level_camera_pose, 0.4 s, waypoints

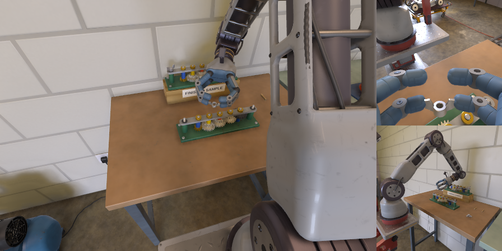R 76 345 402, -24 46 -85, -96 1 28, 21, tips 18 -20 128, 18 17 127, -18 24 130, -18 -24 130. Base. Head -15 48. Camera 497, 0 74 68, 100 0 0
R519586351476546415404501528021t500500500i500500500m500500500r500500500 B500500500 E500500

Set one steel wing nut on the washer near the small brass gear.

R515586351528533410405501470021t500499500m500493497r500508497
